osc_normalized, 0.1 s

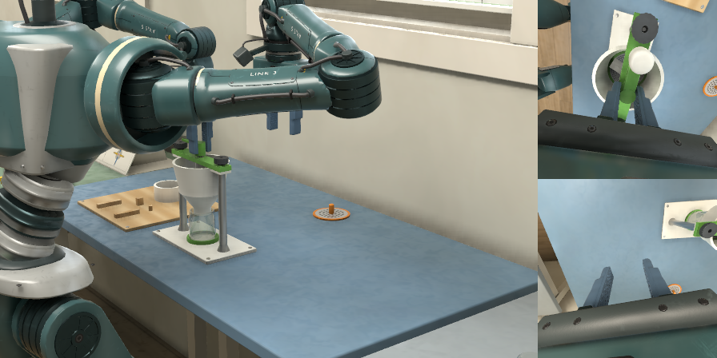R 350 -246 292, 0 0 -100, 6 100 0, 46. L 375 -5 208, 0 -1 -100, 97 -22 0, 21. Base. Camera -858 -1261 658, 72 63 -28, 65 -76 -1

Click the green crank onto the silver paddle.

[0.000, 0.000, 0.000, 0.000, 0.000, 0.000, 0.17, 0.000, -0.001, -0.026, 0.000, 0.000, 0.000, 1.00, 0.000, 0.000, 0.000]
